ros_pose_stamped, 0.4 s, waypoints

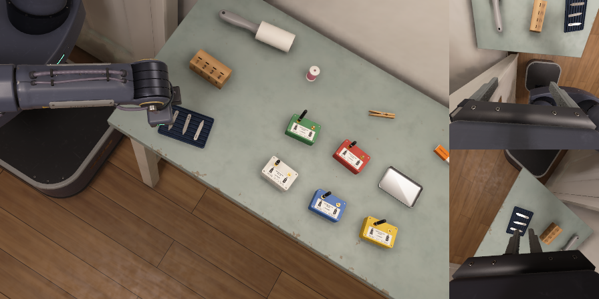R 524 40 181, -4 22 -98, -62 76 20, 18. L 339 290 277, 0 0 -100, 0 -100 0, 110. Camera 760 -273 1147, -7 30 -95, 85 52 10
right_pose: {position: {x: 0.5243, y: 0.0399, z: 0.1811}, orientation: {x: -0.331, y: 0.937, z: 0.110, w: 0.016}}
right_gripper: {position: 0.0181}
left_pose: {position: {x: 0.3390, y: 0.2903, z: 0.2768}, orientation: {x: 1.000, y: 0.000, z: -0.001, w: 0.001}}
left_gripper: {position: 0.1100}

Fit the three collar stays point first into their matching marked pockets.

right_pose: {position: {x: 0.5725, y: 0.0648, z: 0.1283}, orientation: {x: -0.583, y: 0.785, z: 0.188, w: 0.093}}
left_pose: {position: {x: 0.3388, y: 0.2904, z: 0.2768}, orientation: {x: 1.000, y: 0.000, z: 0.000, w: 0.000}}
